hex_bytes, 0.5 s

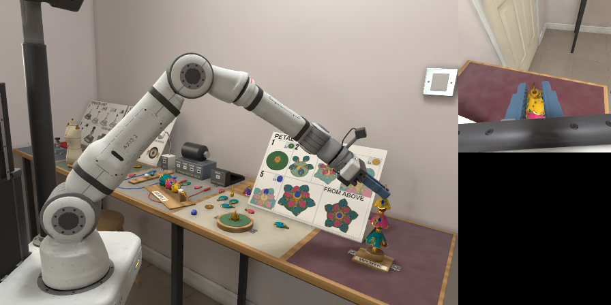R 413 277 801, 80 54 -26, -32 1 -95, 21. Base. Camera 475, 1 23 97, 100 -5 0

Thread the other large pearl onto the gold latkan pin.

7D17F1741800800800B2E800800800
